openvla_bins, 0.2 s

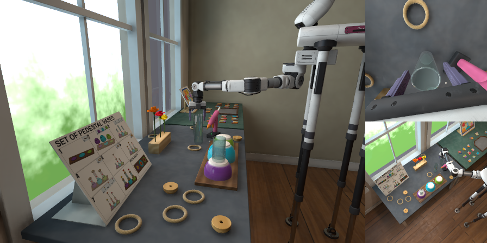R 101 -18 1481, 0 97 26, 100 -1 5, 85. Base. Camera 1255, 0 -97 -26

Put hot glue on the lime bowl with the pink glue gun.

128 119 126 128 128 128 196 128 128 128
